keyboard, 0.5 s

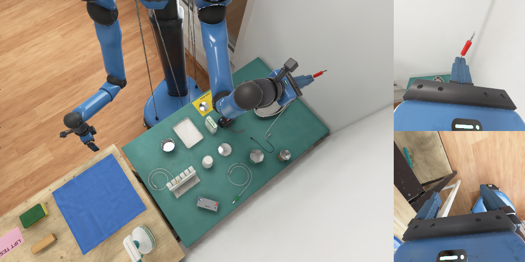R -537 1113 305, -3 99 -15, -47 11 88, 94. L 339 572 349, 89 26 37, 38 3 -93, 0. Base. Camera 1131, 1 95 31, 100 -1 0

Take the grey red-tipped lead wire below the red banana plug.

L> a83 f106 w3 i6 e6 l1
